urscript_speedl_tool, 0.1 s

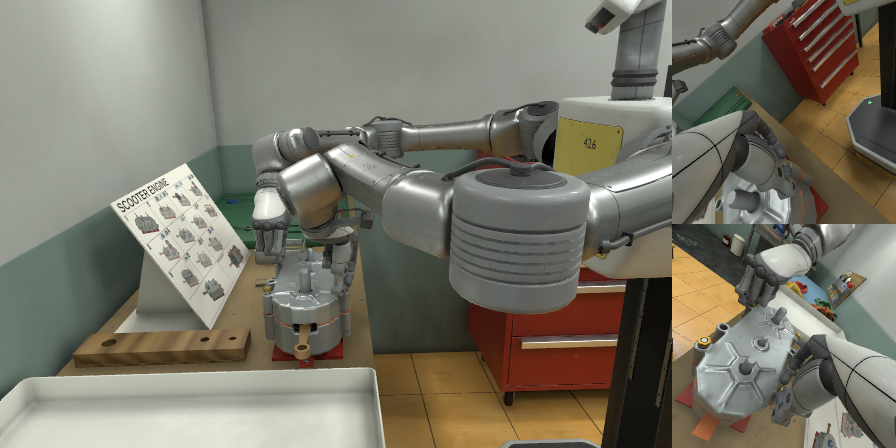R -129 351 894, 0 100 0, -7 0 -100, 3, tips 17 36 123, 20 64 124, 7 47 72, -11 45 62. L 2 351 748, 1 100 0, -29 0 -96, 3, tips 18 -39 123, 18 -68 124, 7 -47 71, -11 -44 62. Base. Camera 1243, -1 30 96, 100 4 0

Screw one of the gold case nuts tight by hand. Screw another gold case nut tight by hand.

speedl(in_tool([0.000, 0.000, 0.000, 0.00, 0.00, 0.00]), a=5) # right
rq_move(225) # right
set_thumb([0.000, 0.000, 0.000]) # right
set_index([0.000, 0.000, 0.000]) # right
set_middle([0.000, 0.000, 0.026]) # right
set_ring([0.000, -0.002, 0.023]) # right
speedl(in_tool([0.000, 0.000, 0.000, 0.00, 0.00, 0.00]), a=5) # left
rq_move(225) # left
set_thumb([-0.001, 0.026, -0.003]) # left
set_index([0.000, 0.000, 0.000]) # left
set_middle([0.000, 0.000, 0.026]) # left
set_ring([0.000, 0.005, 0.026]) # left
set_base([0.000, 0.000, 0.00])
